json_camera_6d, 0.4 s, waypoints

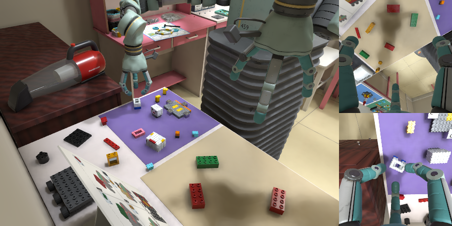R -126 -89 937, -3 79 61, 15 60 -78, 42, tips 0 -29 146, 25 14 147, -25 14 147. L 187 -40 478, -2 79 61, -57 -51 64, 142, tips 0 82 147, 71 -41 147, -71 -41 147. Base. Camera 577, 2 -79 -61
{"right": {"position": [-0.126, -0.089, 0.937], "rotation": [0.988, -0.073, 0.138, 0.154, 0.604, -0.782], "gripper": 0.042, "thumb": [0.000, -0.029, 0.146], "index": [0.025, 0.014, 0.147], "middle": [-0.025, 0.014, 0.147]}, "left": {"position": [0.187, -0.040, 0.478], "rotation": [-0.819, 0.334, -0.466, -0.573, -0.512, 0.640], "gripper": 0.142, "thumb": [0.000, 0.082, 0.147], "index": [0.071, -0.041, 0.147], "middle": [-0.071, -0.041, 0.147]}, "base": [0.000, 0.000, 0.000]}

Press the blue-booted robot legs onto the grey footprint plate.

{"right": {"position": [-0.129, -0.055, 0.965], "rotation": [0.989, -0.076, 0.125, 0.145, 0.606, -0.782], "gripper": 0.042, "thumb": [0.000, -0.029, 0.146], "index": [0.025, 0.014, 0.147], "middle": [-0.025, 0.014, 0.147]}, "left": {"position": [0.188, -0.038, 0.477], "rotation": [-0.819, 0.334, -0.466, -0.573, -0.512, 0.641], "gripper": 0.142, "thumb": [0.000, 0.082, 0.147], "index": [0.071, -0.041, 0.147], "middle": [-0.071, -0.041, 0.147]}, "base": [0.000, 0.000, 0.000]}
